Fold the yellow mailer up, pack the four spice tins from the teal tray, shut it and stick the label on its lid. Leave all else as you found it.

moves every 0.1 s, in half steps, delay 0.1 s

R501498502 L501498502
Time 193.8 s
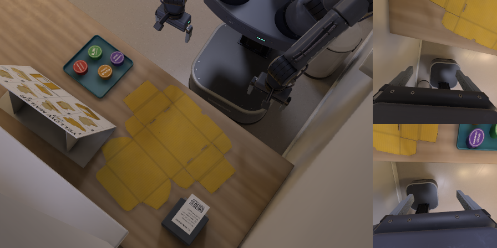C571 R510840455500600500415500552110e521734517 L589834388500600500415500552110e642736430

B505497500
B516491499
B529484497
B537479496
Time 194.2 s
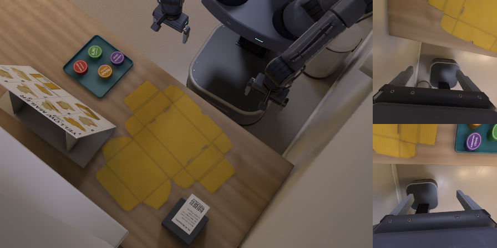C571 R506840453500600500415500552110e518734515 L584834386500600500415500552110e638736428

B541477496
B536480497
B526486498
B511493499
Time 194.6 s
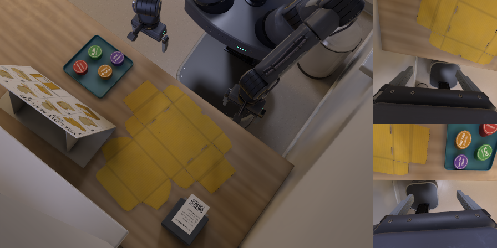C571 R489840445500600500415500553110e501734507 L567835377500600500415500553110e621736419

hold
hold
hold
hold
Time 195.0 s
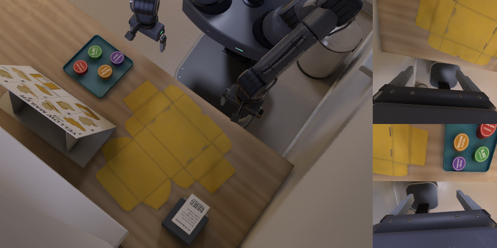C571 R487840445500600500415500553110e499734507 L565834376500600500415500553110e619736418

hold
hold
hold
hold
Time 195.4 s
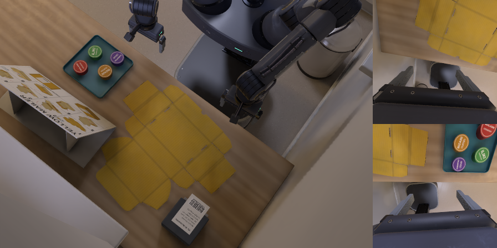C571 R487840444500600500415500553110e498734506 L565834376500600500415500553110e618736417

hold
Re502508503 Le501508502
R501498502e504512507 L501498502e503512505
Re506516510 Le506516506
Re506518510 L501496502e506518506
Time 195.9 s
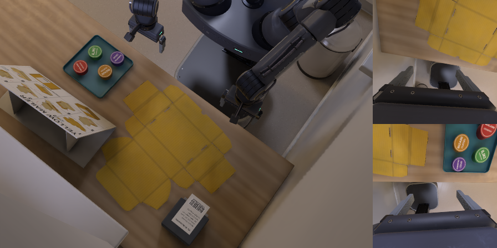C571 R487840444500600500415500553110e499735507 L565834376500600500415500553110e619738418

Re506522510 Le506520506
Re507524512 Le507524508
Re508528514 Le506528510
R501498502e507532515 Le506530510
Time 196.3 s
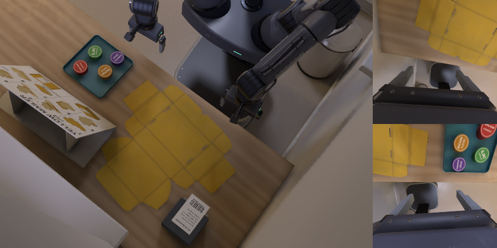C571 R487840444500600500415500553110e501740510 L565834376500600500415500553110e620742420

Re508534516 Le508532509
Re509536515 Le508536509
Re508538514 Le507536508
Re508538514 Le505538509
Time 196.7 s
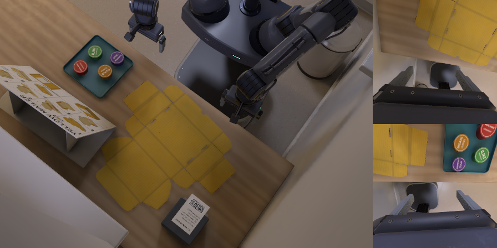C571 R487840444500600500415500553110e503747513 L565834376500600500415500553110e622749422

Re507538512 Le505538509
R501498502e507540512 Le504540507
Re506540510 Le504540507
Re505540509 Le503538505
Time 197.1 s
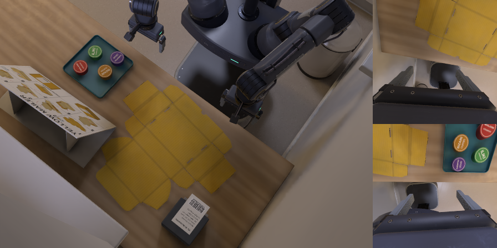C571 R487840445500600500415500553110e504755517 L565834376500600500415500553110e624757424

Re504540507 Le503538505
Re504540507 Le502540503
Re503540505 Le500538504
Re502540503 Le499538503
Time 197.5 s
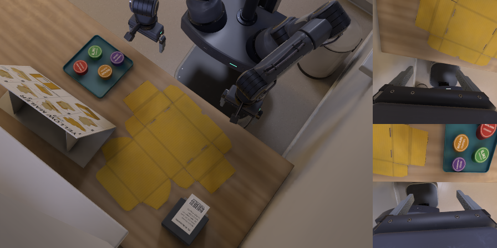C571 R487840444500600500415500553110e506764519 L565834376500600500415500553110e625766425

Re502540503 Le498540501
R501500502e502542503 Le498540501
Re501540502 L501500502e498540501
Re500536500 Le497536499
